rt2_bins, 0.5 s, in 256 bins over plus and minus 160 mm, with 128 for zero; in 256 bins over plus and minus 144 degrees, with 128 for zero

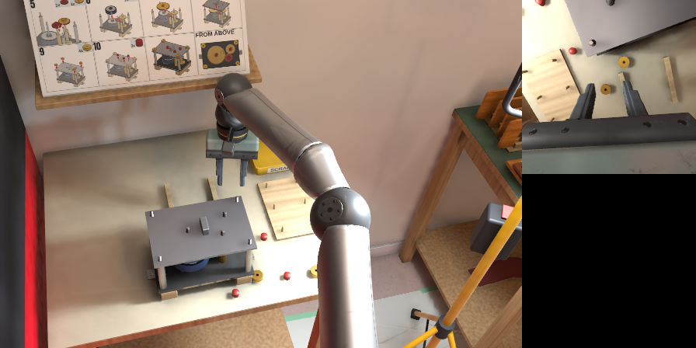R 660 -201 137, -16 10 -98, 56 83 0, 39. Base. Camera -40 268 1100, 52 -41 -74, -56 -82 6

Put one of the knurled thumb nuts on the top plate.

0 143 106 67 124 121 124 165 128 128 128
